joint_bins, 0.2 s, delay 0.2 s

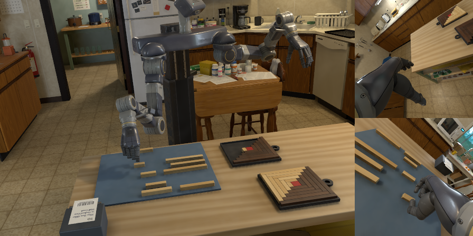R joints 35 30 9 98 13 -94 -21, 462 -462 43, 1 3 -100, 95 -30 0, 10, tips 18 29 106, 18 65 108, 6 44 74, -10 40 66, -22 39 59. L joints 90 86 -46 101 88 -97 8, 393 432 284, 0 0 -100, -100 0 0, 96, tips 15 12 123, 21 -106 124, 4 -106 125, -13 -107 122, -28 -104 102. Torso joints 551. Base. Camera 1614 -761 696, -85 36 -38, 42 90 -8

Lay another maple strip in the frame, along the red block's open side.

128 123 129 124 130 135 127 26 128 128 128 128 128 128 128 128 128 128 128 128 128 128 128 128 128 128 128 128 128 128 255 128 128 128 128 128 128 128 128 128 128 128 128 128 128 128 128 128 128 128
